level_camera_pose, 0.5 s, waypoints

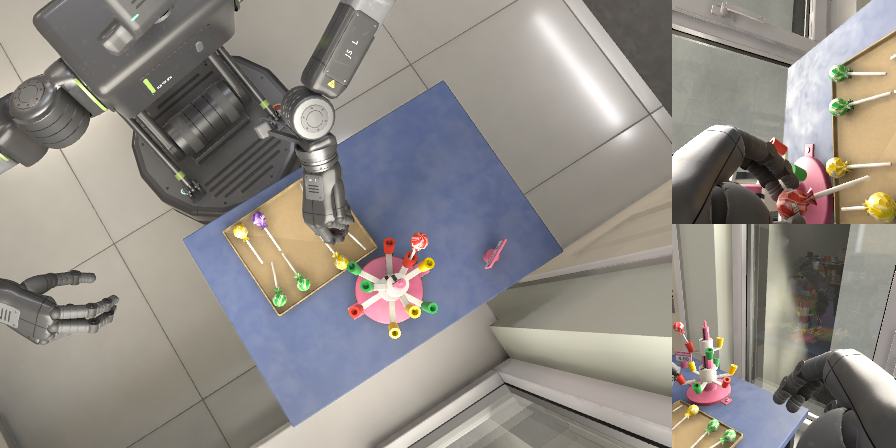R -359 836 36, 62 74 26, 68 -35 -64, 47, tips 15 16 124, 23 77 126, 7 78 125, -10 40 66, -21 39 60. L 1 979 168, 48 86 -20, 28 6 96, 20, tips 15 -31 124, 24 -66 125, 6 -65 125, -10 -42 56, -22 -42 51. Camera 1899, -1 99 16, 100 1 0
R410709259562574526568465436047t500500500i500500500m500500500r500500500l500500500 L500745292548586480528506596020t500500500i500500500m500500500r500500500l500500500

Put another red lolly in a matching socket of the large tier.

L509738293571567480508521597005t502483495i499508498m500508497
